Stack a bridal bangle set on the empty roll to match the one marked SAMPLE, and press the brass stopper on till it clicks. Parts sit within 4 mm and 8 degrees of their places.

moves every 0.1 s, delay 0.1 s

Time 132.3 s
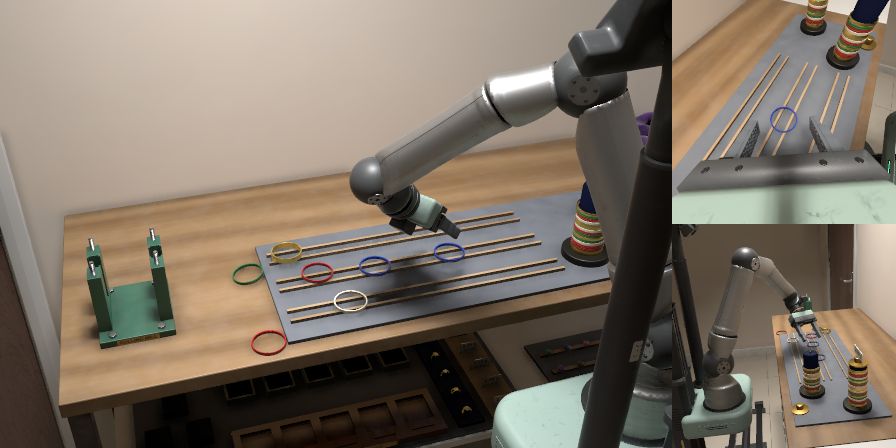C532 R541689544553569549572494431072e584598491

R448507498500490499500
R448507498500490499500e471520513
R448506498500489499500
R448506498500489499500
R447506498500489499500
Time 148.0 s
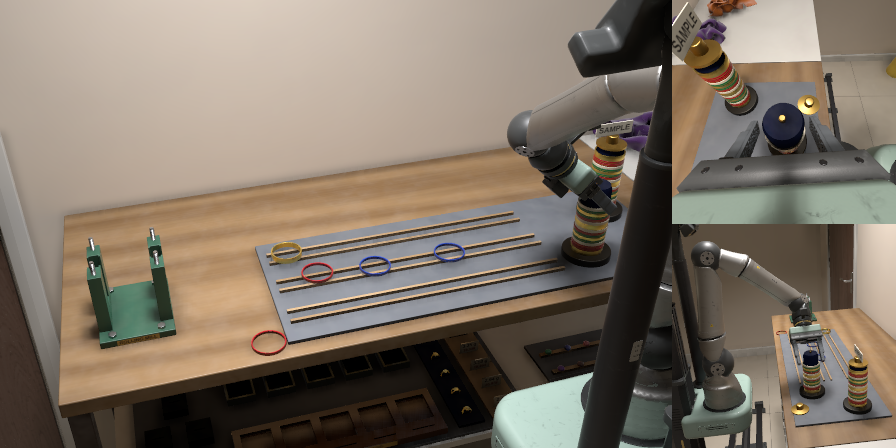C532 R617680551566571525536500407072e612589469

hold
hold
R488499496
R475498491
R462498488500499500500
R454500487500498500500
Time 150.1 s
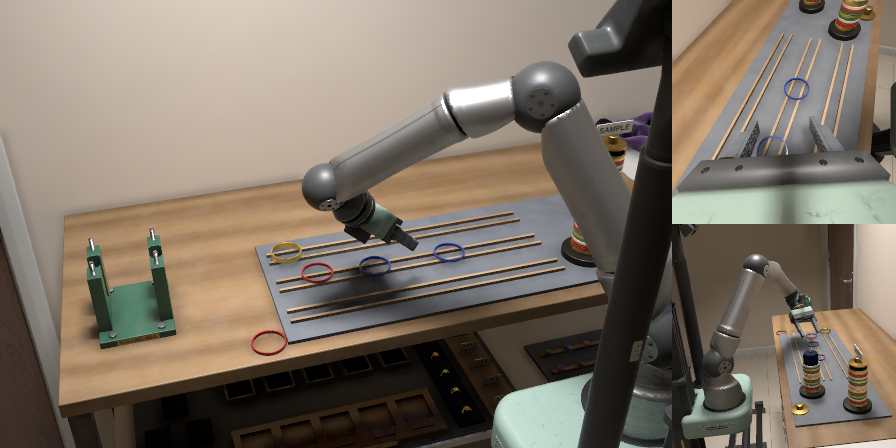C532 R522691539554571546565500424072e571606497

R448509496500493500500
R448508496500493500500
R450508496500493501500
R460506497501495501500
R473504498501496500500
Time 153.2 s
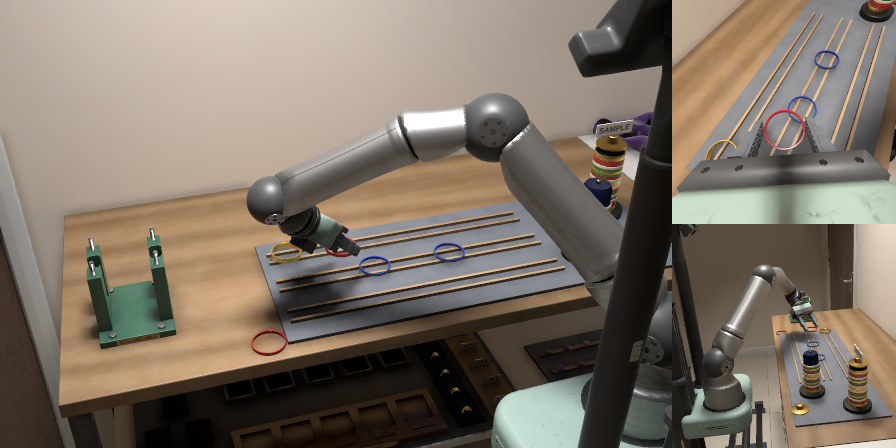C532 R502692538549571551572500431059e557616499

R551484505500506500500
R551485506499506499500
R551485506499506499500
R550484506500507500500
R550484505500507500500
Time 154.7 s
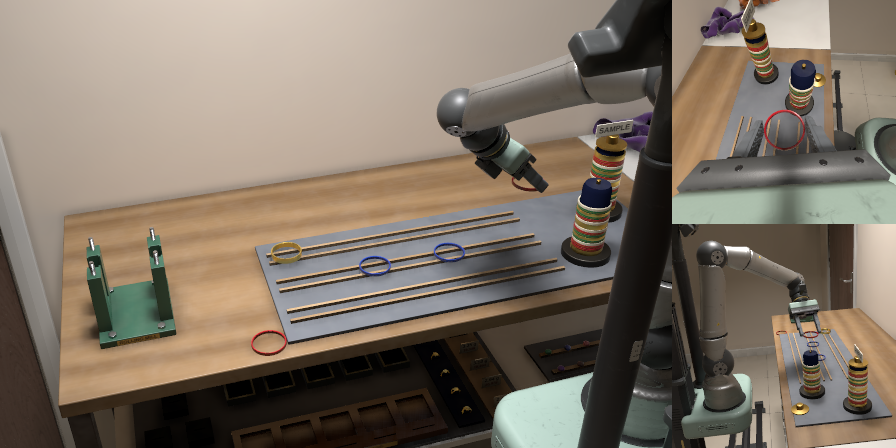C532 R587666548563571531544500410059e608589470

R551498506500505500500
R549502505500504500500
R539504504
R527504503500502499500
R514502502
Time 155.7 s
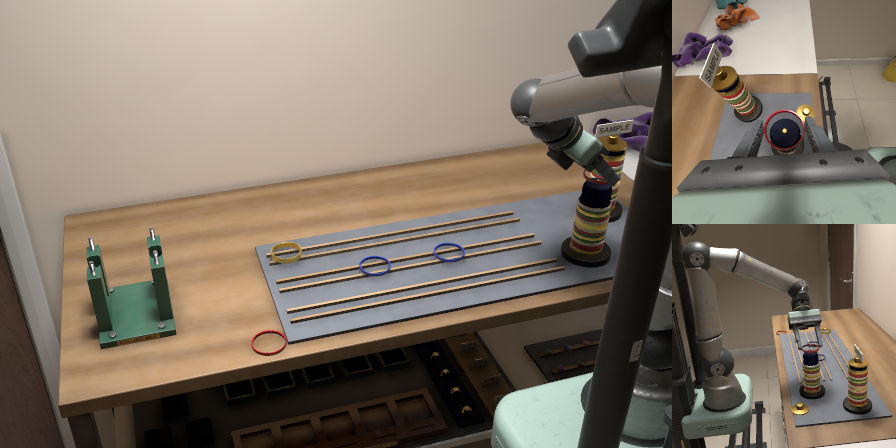C532 R617666551566571525536500407059e614589462

R499522501
R499523500
R500519500
R500514500500500501513
R500507500
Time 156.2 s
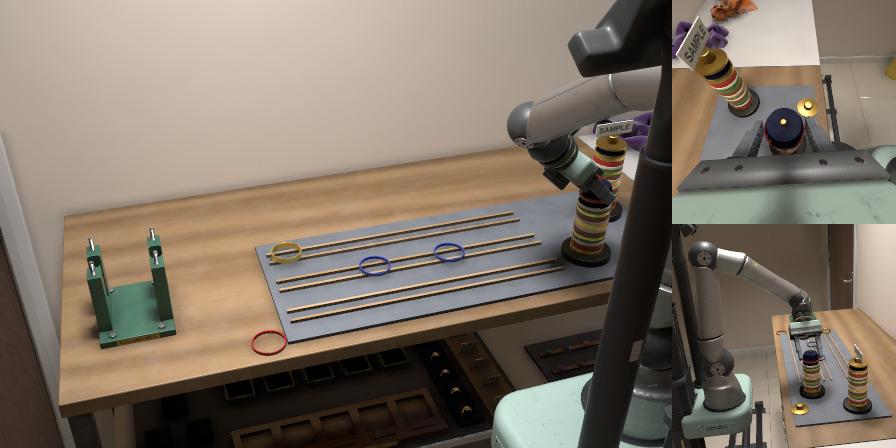C532 R617677551566570525536500407059e612589467

hold
hold
hold
hold
R487499495
R473498490
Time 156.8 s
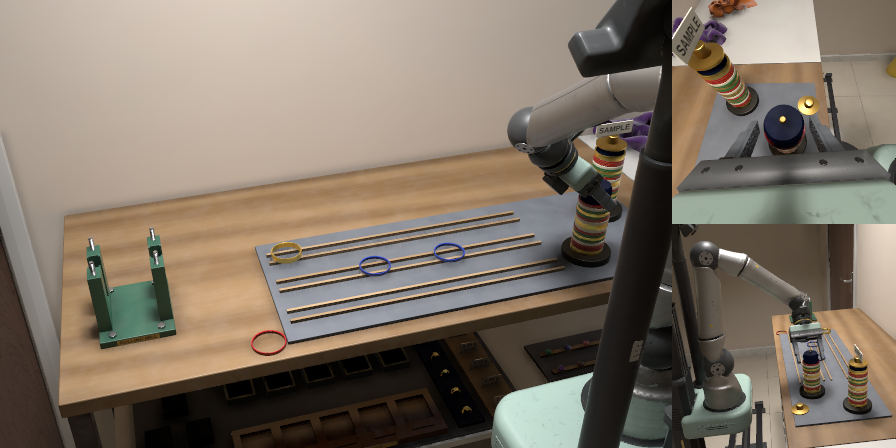C532 R617679551566571525536500407072e612589468

R461498485500499500500
R453500482500497500500
R450504480500495500500
R450507480500494500500
R449509480500494500500
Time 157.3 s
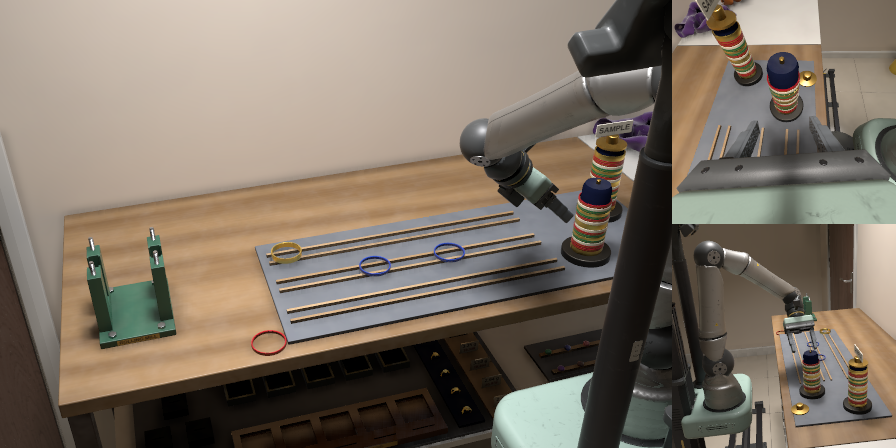C532 R592679542564571530541500409072e609589470

R449510480499494500500
R450509480499493500500
R450509480500493500500
R449509480500493500500
R449509480500493501500
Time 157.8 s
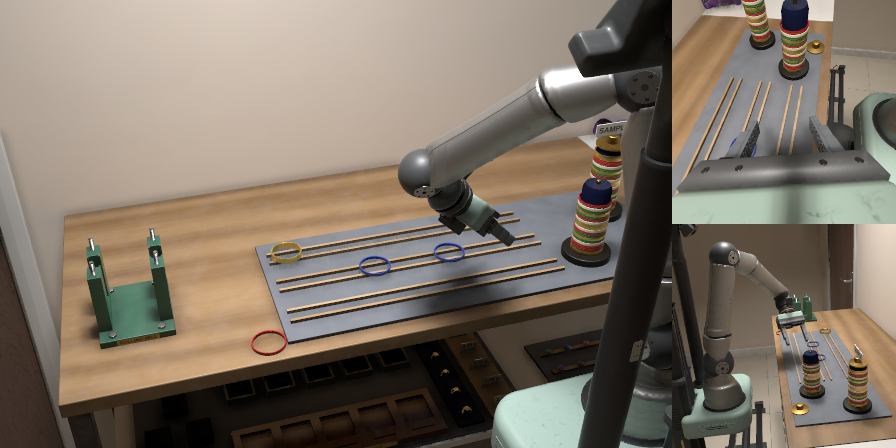C532 R564684531561570537553500415072e599591478

R450509480500493501500
R450509480500493500500
R449510480500493500500
R449510480499493500500
R449509480499493500500
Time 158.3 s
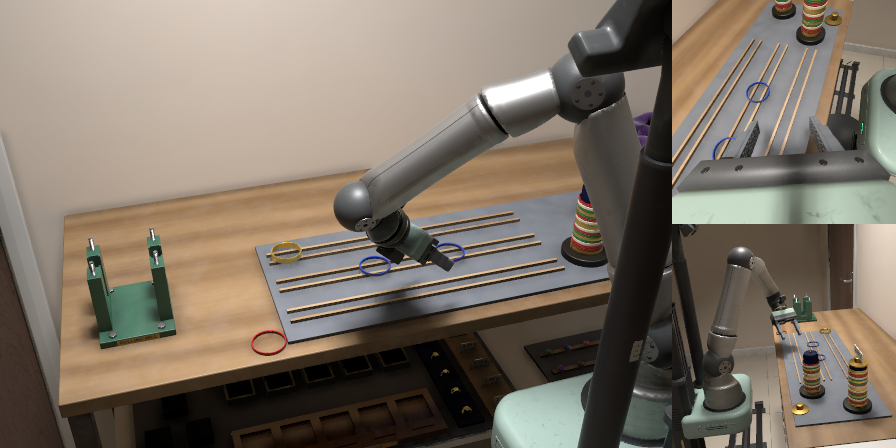C532 R535689519555571545564500423072e581597487

R450509481500493501500
R450509480500493501500
R449509480500493500500e462526503
R449509480500493500500
R450509480500493500500
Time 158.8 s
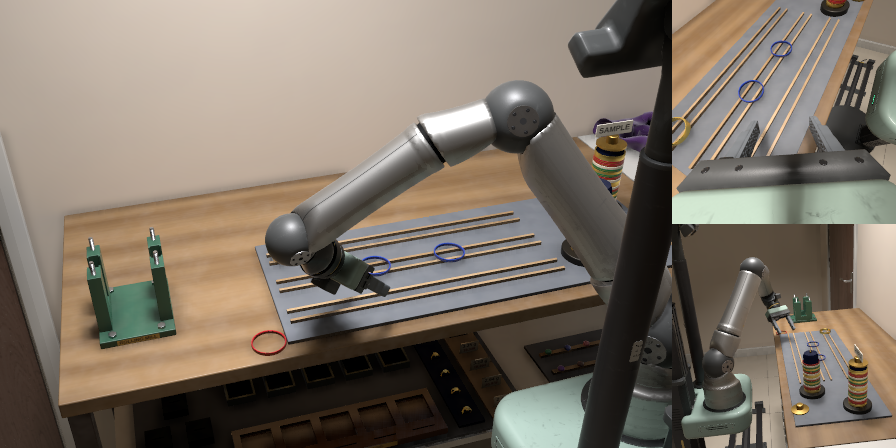C532 R507694508548571552573500432072e560609490

R450509480500493500500
R449510481500493501500
R449509481500493501500
R451508481501493500500
R461507485501494500500
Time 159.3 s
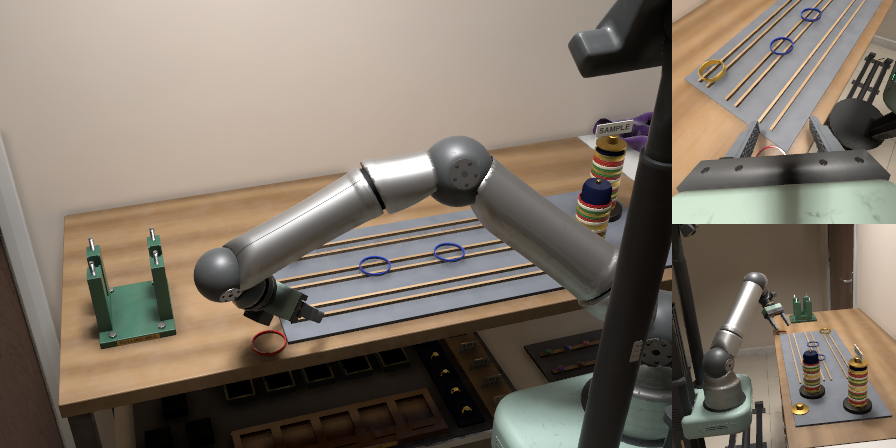C532 R479699497541571557581499442072e540627484

R473505490500495501500
R486502496
R495501499
hold
hold
R500512500
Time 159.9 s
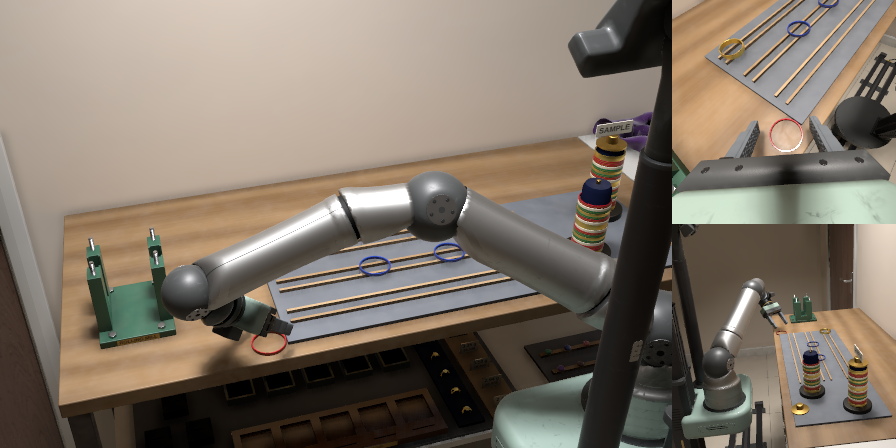C532 R468701493538571559584500446072e532637477

R500523500
R500523500
R500516500
R500509500
hold
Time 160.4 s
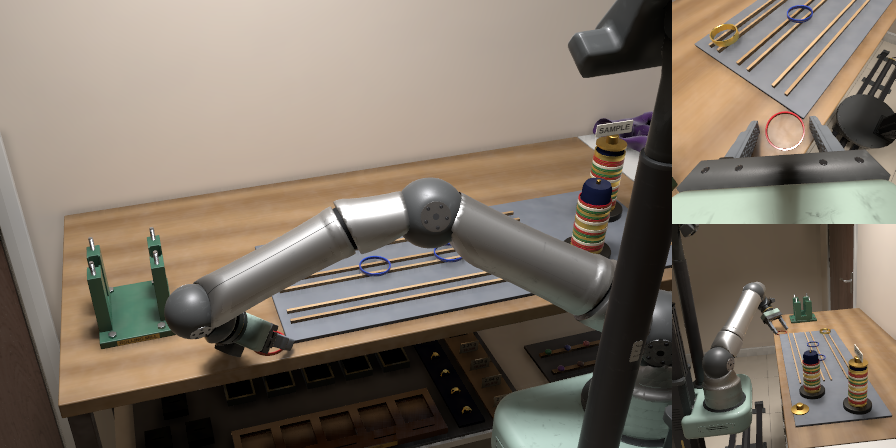C532 R468709493538571559584500446072e530641478

hold
R500500500500500500482
hold
hold
hold
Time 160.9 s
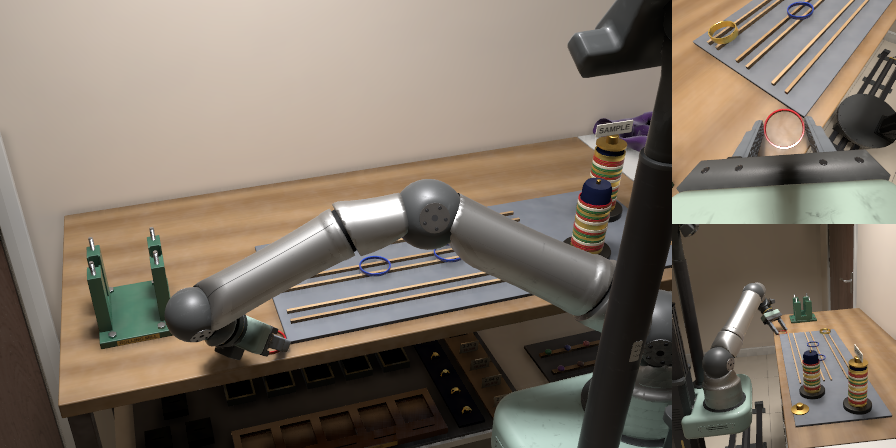C532 R468710493537571560585500447058e530641478

R501501500500500500495
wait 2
R503488501
R507475503500501499500e508487505
R523468508500504499500e517474512
R537472514500506499500e527464517
R545477518500506500500e533461518
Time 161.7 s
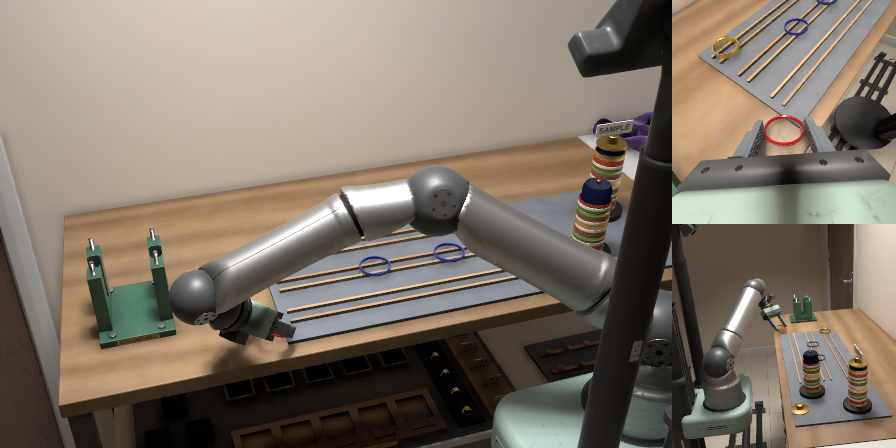C532 R473702494539571559583500445058e534634480

R548482519500506500500
R550484520500507500500
R550485520500507500500
R550485520500507500500
R550485519500507499500
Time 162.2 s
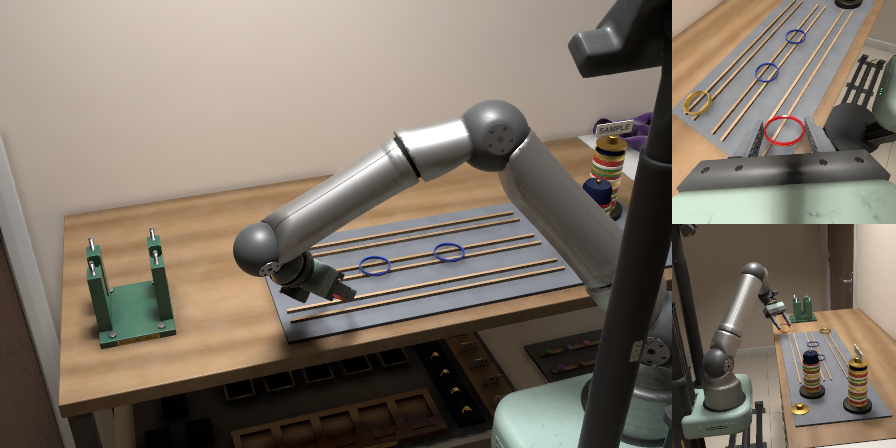C532 R499692505545571554576501436058e554614488

R550485519499507499500
R550485520500507500500
R550485520500507500500
R549485520500506500500
R549485520500506500500
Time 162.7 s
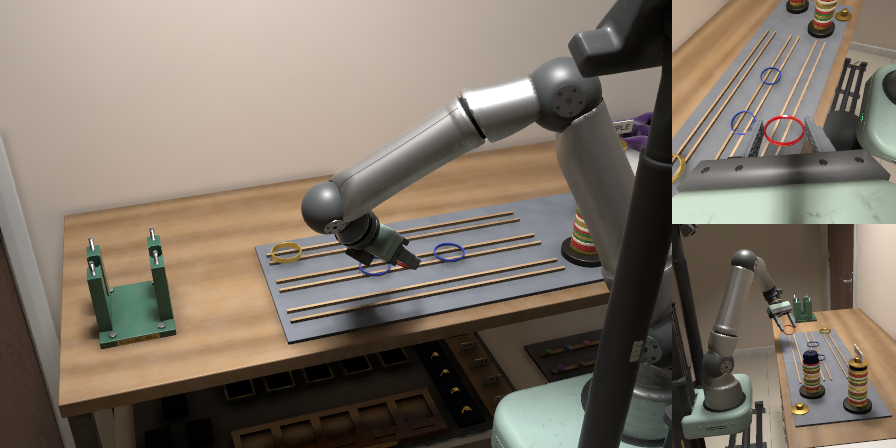C532 R527683516552571548568500426058e576599487

R550485519500507500500
R549486519500507499500
R549486519500507499500
R549485520500506500500
R549485520500506500500
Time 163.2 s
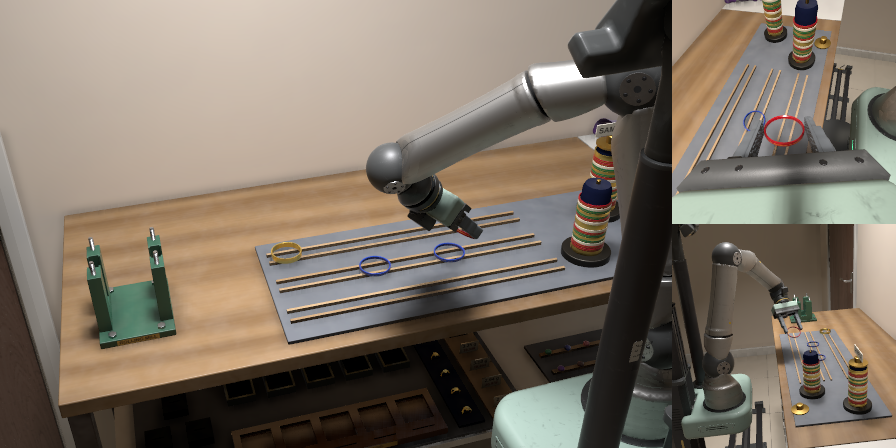C532 R555676527558571541558500418058e597591478

R549485519500507500500
R548485519500507499500
R549486519500506499500
R549487520501506500500
R549489520501506500500
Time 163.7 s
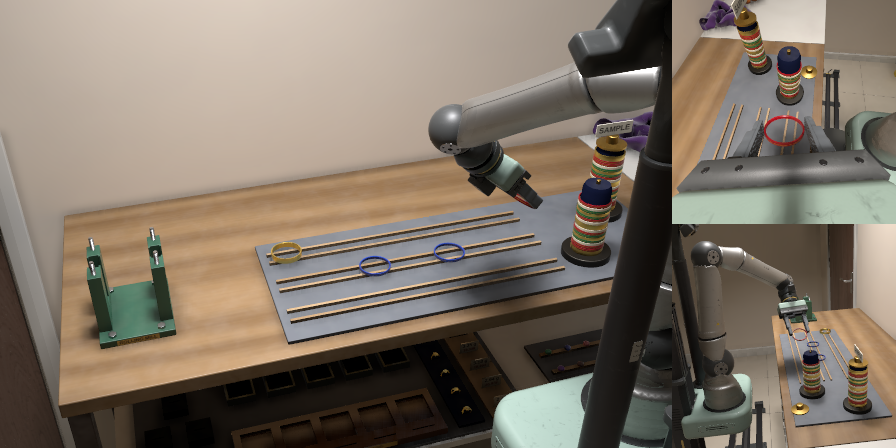C532 R582667538562571533547500412058e610589466

R549493520500505499500
R550498520500505499500
R548502519500504500500
R538504515500503500500
R526504511
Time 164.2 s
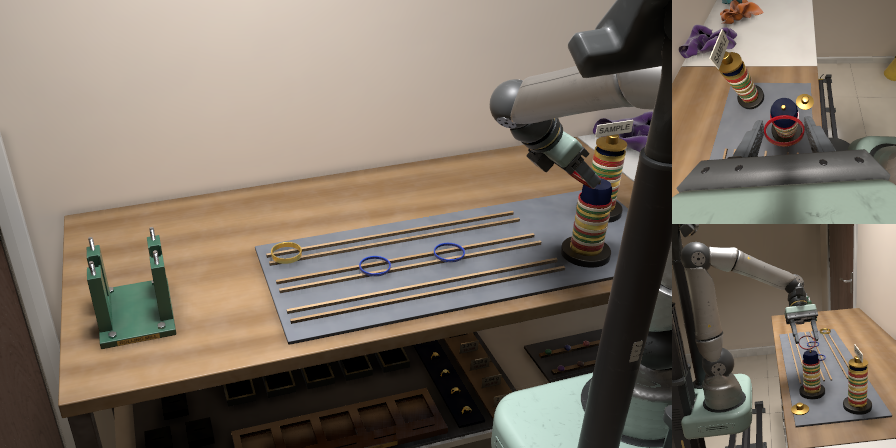C532 R610665548565571526538500407058e614589461

R514504506
R505502502
R501501500501501500500
hold
R500501500500500500500
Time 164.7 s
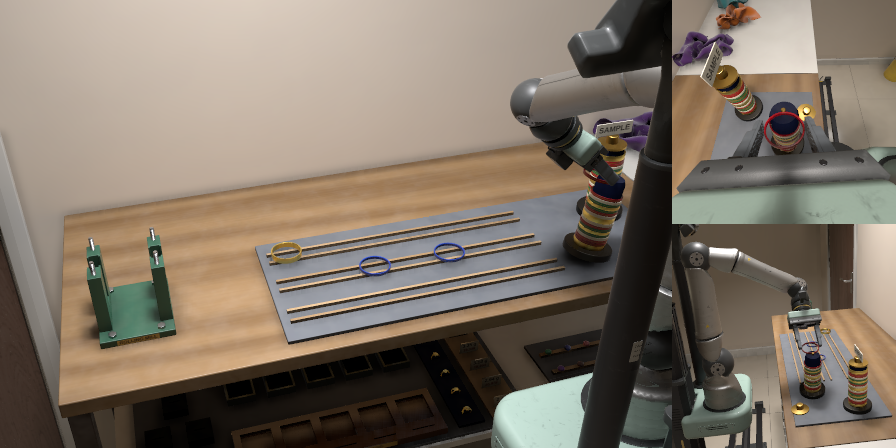C532 R617666551566571526536500407058e615589461

R502500501
R509500504
R516500507
R519501509
R517501508
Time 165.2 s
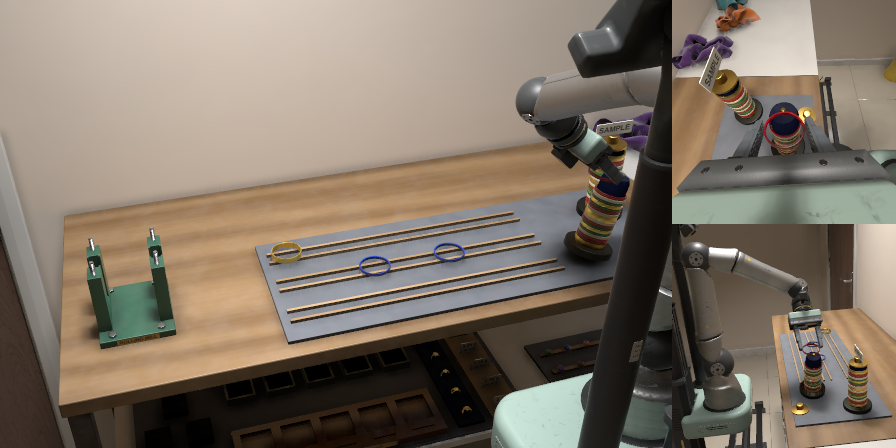C532 R620666553566571526536500407058e615589461

R510501504
R503501501
hold
hold
R496500499
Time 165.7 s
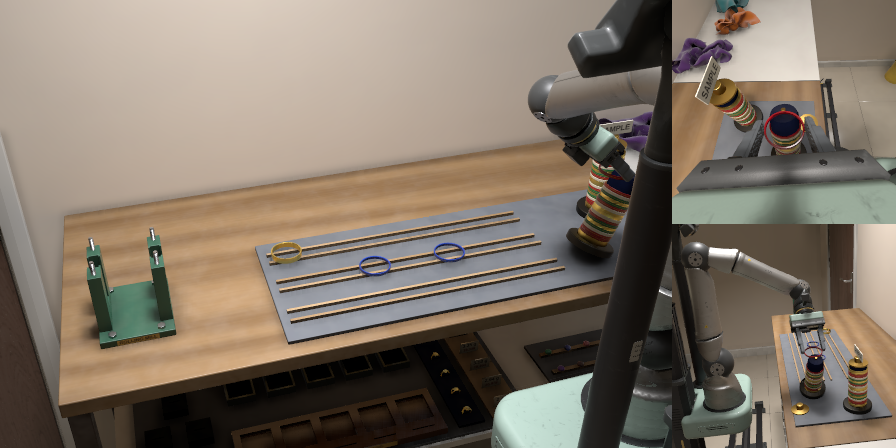C532 R625666555566571526536500407058e615589461

R491500497
R489501496
R490501495
R490501496
R490501496
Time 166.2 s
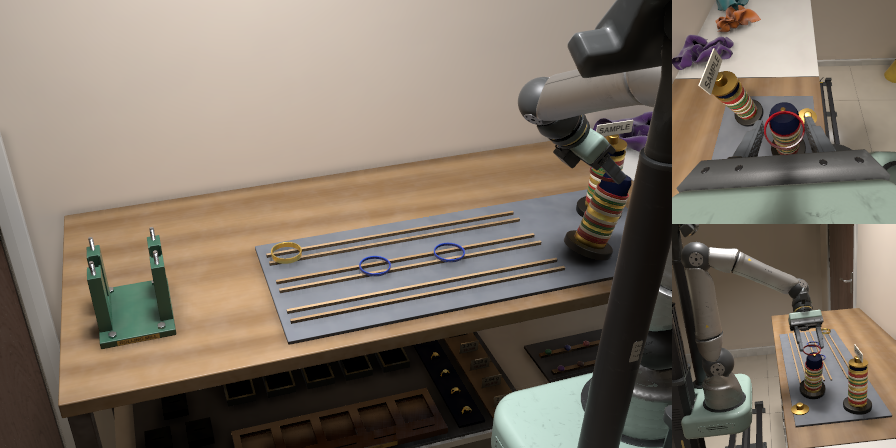C532 R620666553566571526536500407058e615589461

R491501496
R492500496
R492500497
R492501498
R493501498
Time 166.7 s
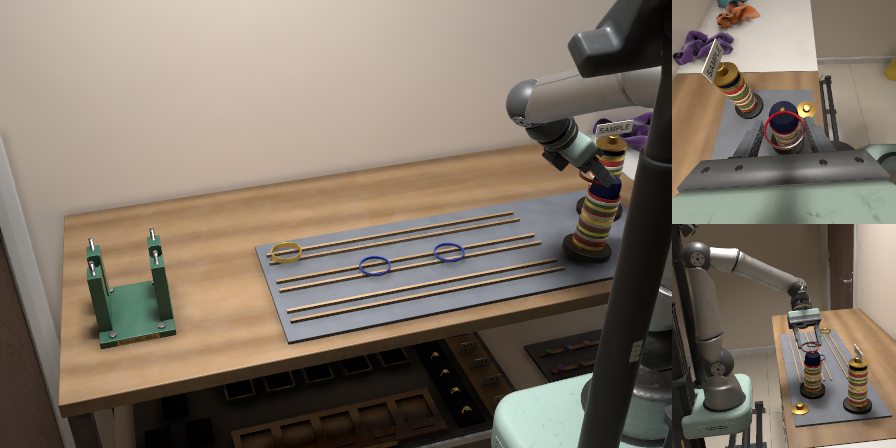C532 R615666551566571526536500407058e614589462

R494501498
R495501498
R496501498
R496501499
R496501499
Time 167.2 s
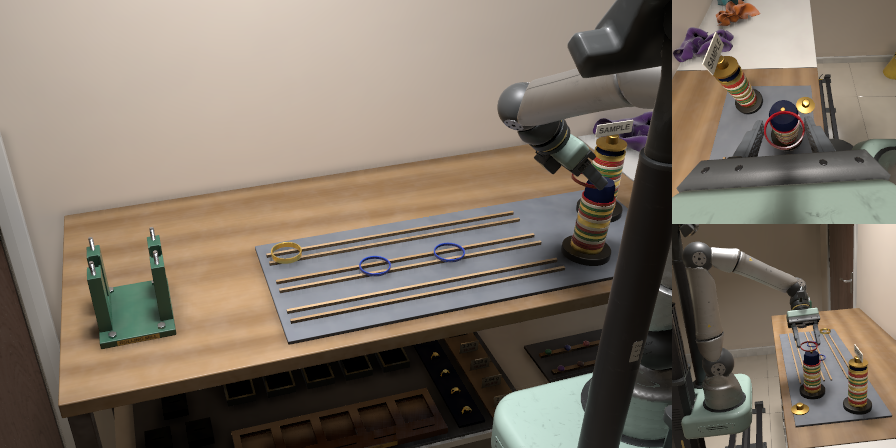C532 R611667549566571526536500407058e614589462

R496501499
R496500498
R496500498
R496500499
R497501499
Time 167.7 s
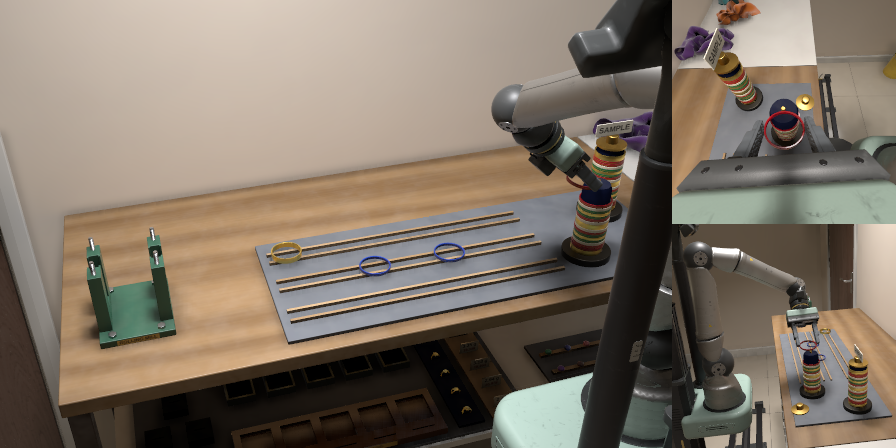C532 R609667548566571526536500407058e613589463

hold
R500500500
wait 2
R500498500501500497500
R499496500503500493500
R499495500504500490500
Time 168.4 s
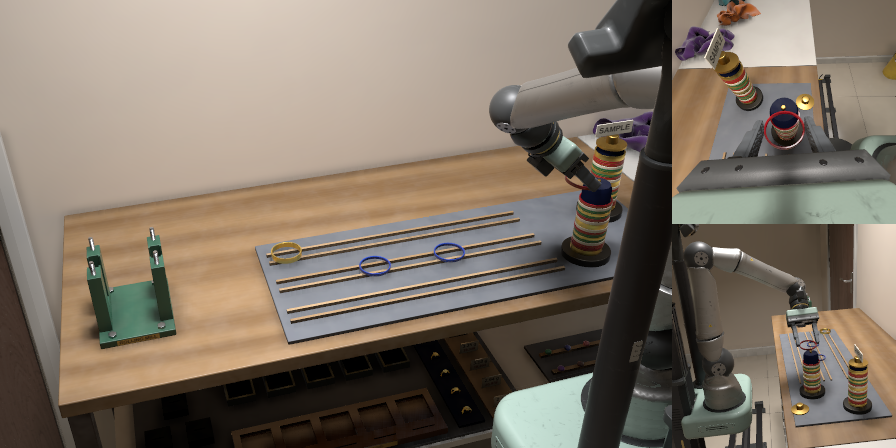C532 R608667548567569526536500407058e613589463

R501495500504500490500
R508497502503500492500
R516499505501500495500
R520501507
R518502507
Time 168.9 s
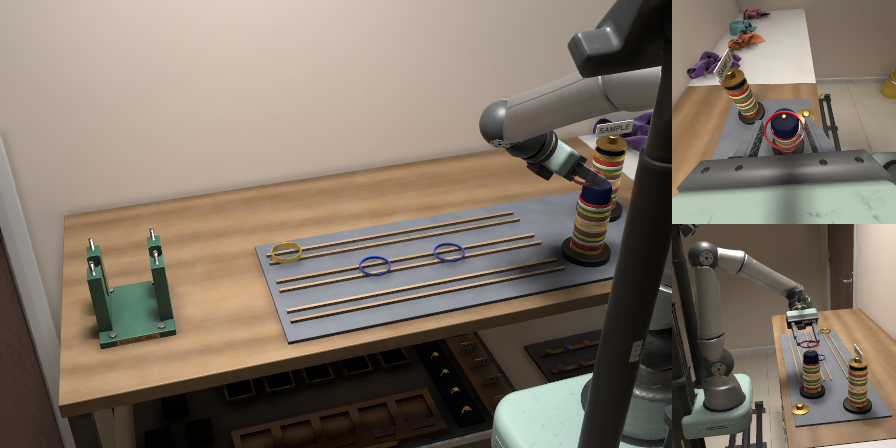C532 R612665549577557530536500407058e612589466

R511501504501500500500
hold
hold
hold
R500508500
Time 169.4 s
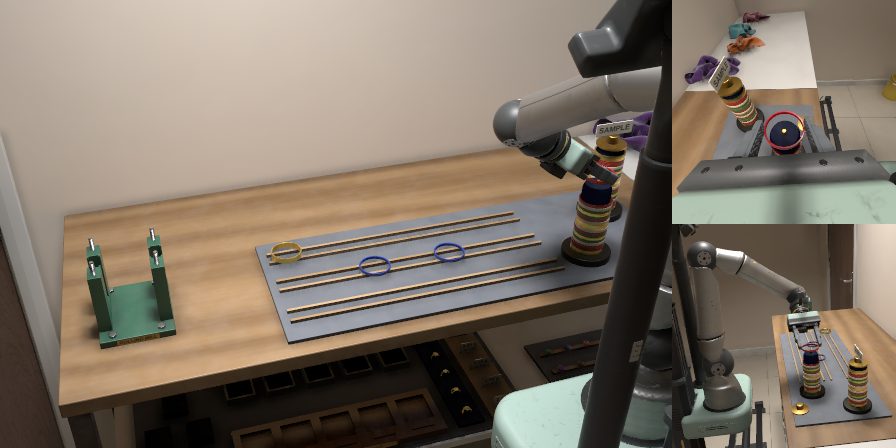C532 R617665551577556530536500407058e612589465

R500515501
R500517501
R500515500
R500512500
R500508500
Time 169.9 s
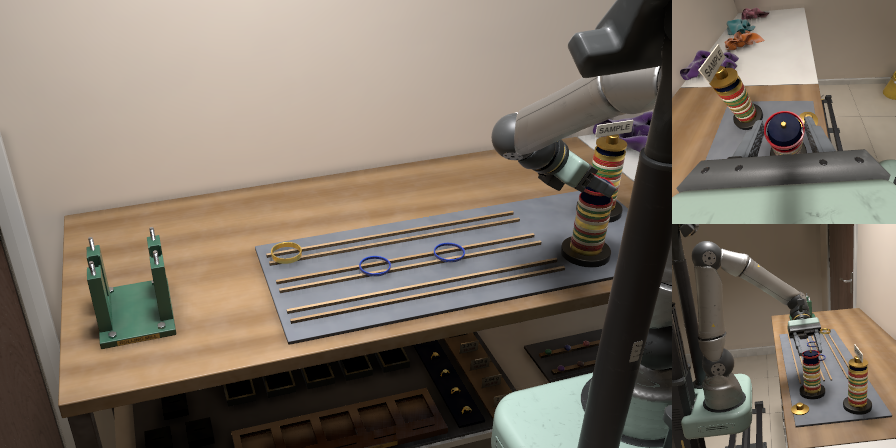C532 R617672551577556530536500407058e611589469

R500506499
R500505500
R500505500
R500505500500500500514
R500504500
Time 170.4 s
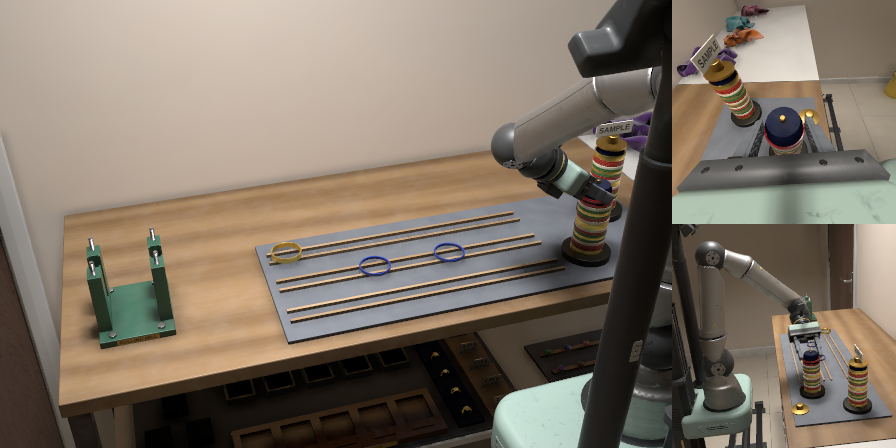C532 R617676551577556530536500407058e610589471

hold
hold
hold
hold
R488498495
R474497491
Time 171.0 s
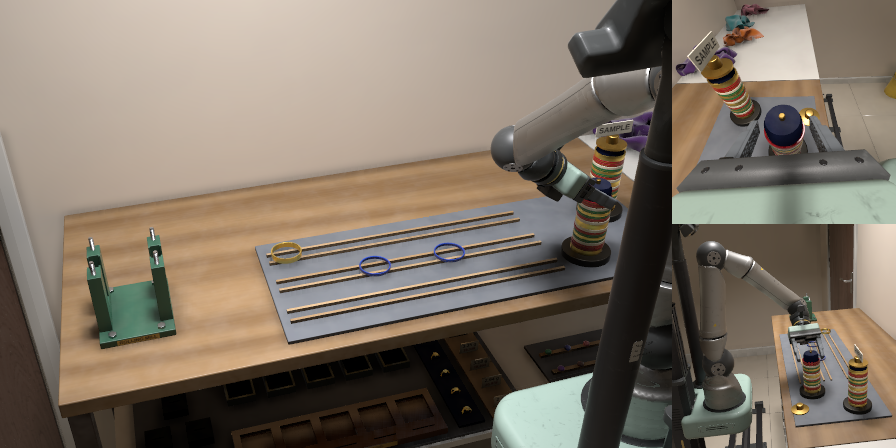C532 R616677551577556530536500407072e609589472

R461498489500499500500
R452501490499498501500
R448504494499496501500
R447507500499494502500
R446509503499493502500
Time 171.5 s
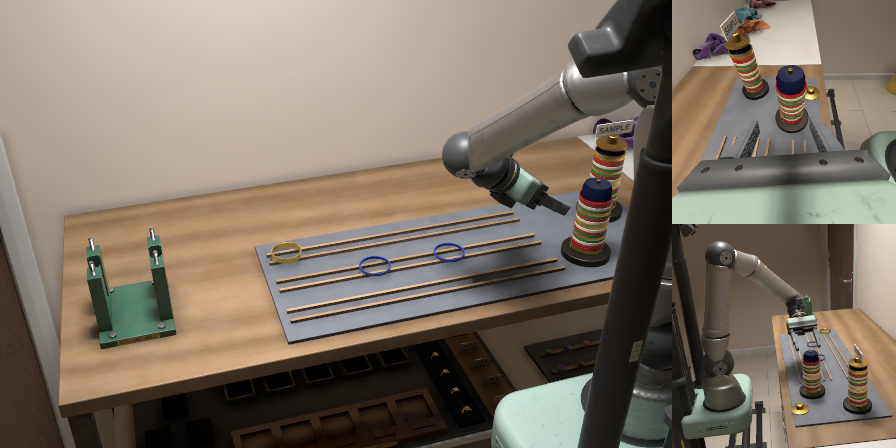C532 R592677546575557534541500409072e604590477

R446509503499493502500
R446509503499493502500
R446509503499493502500
R446509503499492502500
R447509503499492502500
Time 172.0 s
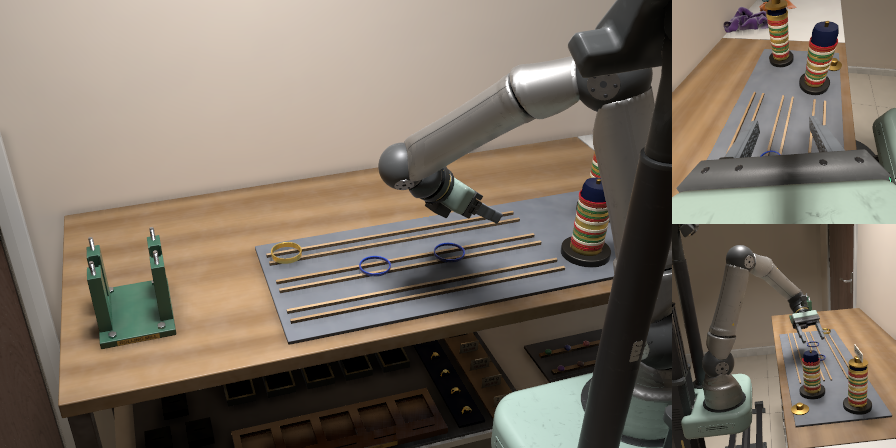C532 R561682548568561542553500415072e591595490

R447509503498493503500
R446509504498493502500
R446509503499492502500
R446510503499492502500e471521516
R447509504499493502500
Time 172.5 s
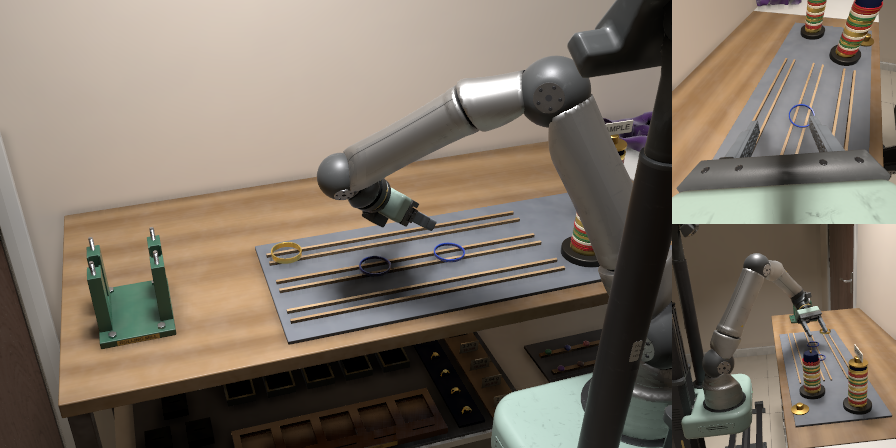C532 R531687550559564549564500423072e575604499

R446509504499493502500
R446509503499492502500
R446509504499492502500
R446509504498492502500
R446509503498492502500
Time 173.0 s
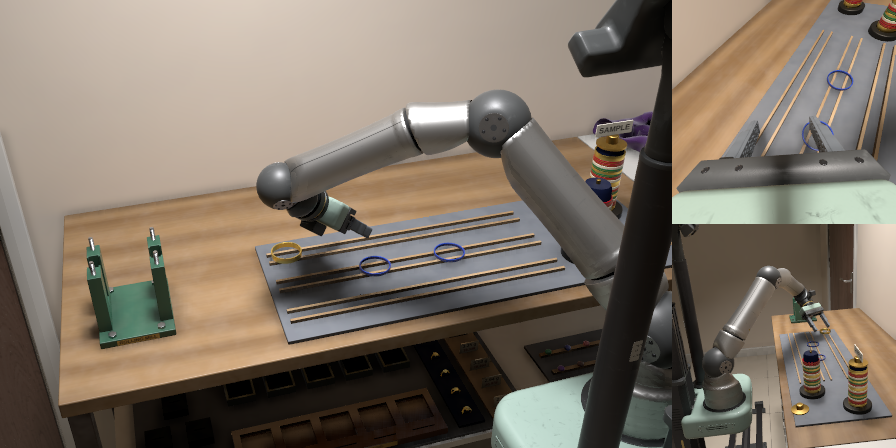C532 R501692551550568554574500433072e557619504

R447509504499493502500
R449508504499493501500
R458507503499494501500
R471505502500495501500
R485502502
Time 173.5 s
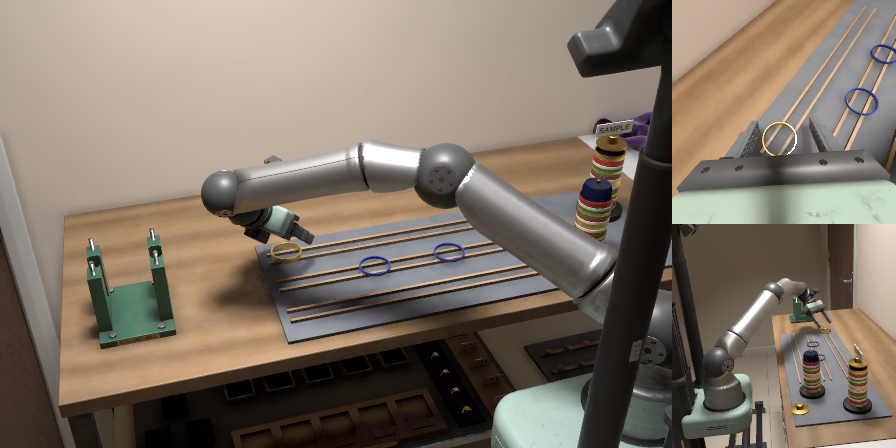C532 R475697553542571557581499442072e539639503

hold
hold
hold
hold
R501512500
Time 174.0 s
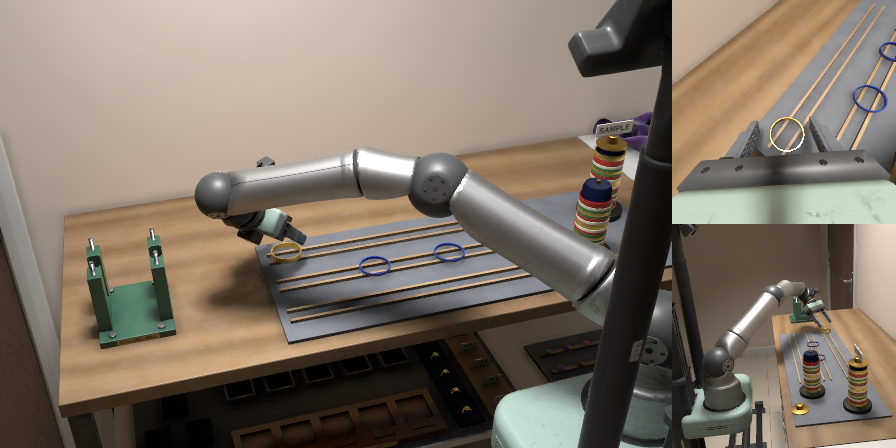C532 R472697553540571558582500443072e537643501

R502523499
R502523499
R501516500
R500509500
hold
